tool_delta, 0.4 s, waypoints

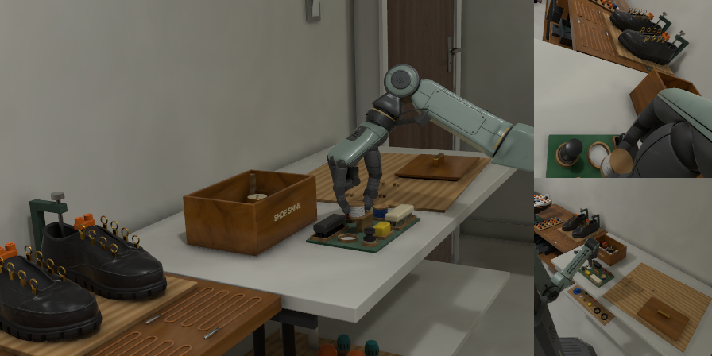R 161 406 1387, 1 100 1, -94 1 -34, 14, tips 20 33 148, 20 79 150, 8 54 76, -13 51 68. Base. Camera 481, -1 24 97, 100 5 0

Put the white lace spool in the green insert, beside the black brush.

R515527528499501495486t501512497i502487497m500499501r500499500 B500500500
